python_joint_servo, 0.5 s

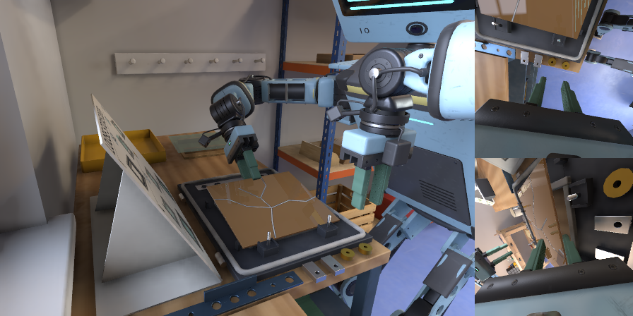R joints 117 57 -88 112 -60 51 -138, 485 -127 70, -1 74 -67, 0 -67 -74, 35. L joints 148 40 -99 124 109 -85 -9, 408 144 131, 1 0 -100, -100 0 -1, 31. Torso joints 309. Base. Camera 806 459 372, -40 -85 -35, -90 43 1
right.servo_j([2.050, 0.995, -1.544, 1.950, -1.052, 0.896, -2.408])
right.gripper.move(0.035)
left.servo_j([2.584, 0.697, -1.733, 2.156, 1.899, -1.490, -0.155])
left.gripper.move(0.031)
torso.move(0.309)
base.move(0.000, 0.000, 0.000)

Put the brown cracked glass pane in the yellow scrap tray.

right.servo_j([1.903, 1.008, -1.403, 1.942, -0.829, 0.790, -2.603])
right.gripper.move(0.000)
left.servo_j([2.584, 0.704, -1.732, 2.158, 1.898, -1.491, -0.159])
